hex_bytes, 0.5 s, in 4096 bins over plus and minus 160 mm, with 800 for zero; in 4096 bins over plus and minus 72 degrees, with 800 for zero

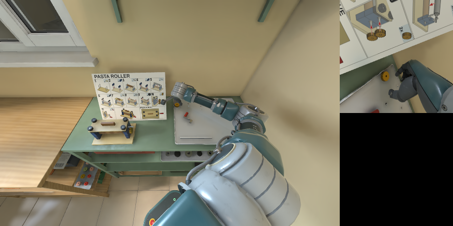R 62 551 562, 35 93 14, -39 1 92, 27, tips 15 18 125, 15 76 126, 6 44 74, -10 40 66, -21 39 60. Base. Head -39 50. Camera 619, 0 77 64, 100 0 0

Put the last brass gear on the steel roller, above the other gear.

7DE89989D8027B07E2BA0800800800800800800800800800800800800800800800800800800800800
